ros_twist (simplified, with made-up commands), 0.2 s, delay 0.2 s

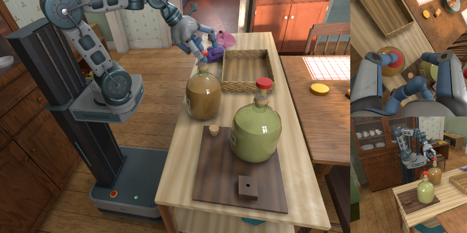R 488 62 331, 51 16 -84, 24 -97 -4, 75, tips 0 -51 158, 56 0 157, 0 44 157, 24 0 98. Base. Camera 591 -712 705, -23 71 -66, 97 21 -12

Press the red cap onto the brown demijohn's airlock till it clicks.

twist: {linear: {x: -0.145, y: 0.025, z: 0.049}, angular: {x: -0.01, y: 0.04, z: 0.01}}
gripper: {position: 0.069}
thumb: {thumb_x: 0.000, thumb_y: 0.038, thumb_z: 0.001}
index: {index_x: 0.000, index_y: 0.000, index_z: 0.000}
middle: {middle_x: 0.000, middle_y: 0.000, middle_z: 0.000}
ring: {ring_x: 0.000, ring_y: 0.000, ring_z: 0.000}
cmd_vel: {linear: {x: 0.000, y: 0.000}, angular: {z: 0.00}}
